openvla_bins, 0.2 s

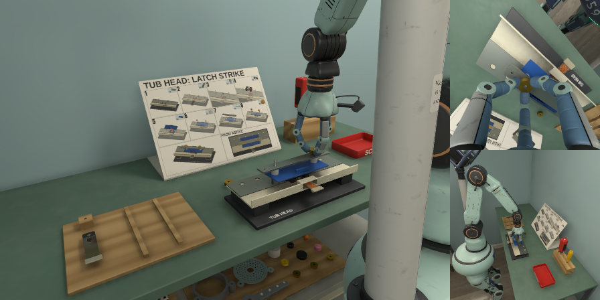R 229 -6 788, 4 92 39, -78 27 -56, 19, tips 0 -17 147, 15 10 146, -15 8 147. Base. Camera 422, -4 -92 -39

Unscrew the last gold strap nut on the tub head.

128 128 128 124 46 94 7 128 125 129 131 129 130 125 130 130 128 128 128
